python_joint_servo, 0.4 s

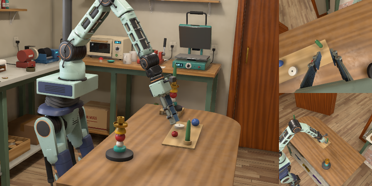R joints 14 35 2 111 22 6 151, 608 -109 126, 47 -5 -88, -8 -100 1, 38. Torso joints 438. Base. Camera 978 -1677 624, -32 92 -24, 94 33 4
arm.servo_j([0.248, 0.618, 0.041, 1.945, 0.378, 0.097, 2.631])
arm.gripper.move(0.038)
torso.move(0.438)
base.move(0.000, 0.000, 0.000)

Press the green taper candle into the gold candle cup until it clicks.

arm.servo_j([0.182, 0.703, 0.057, 1.915, 0.451, -0.060, 2.673])
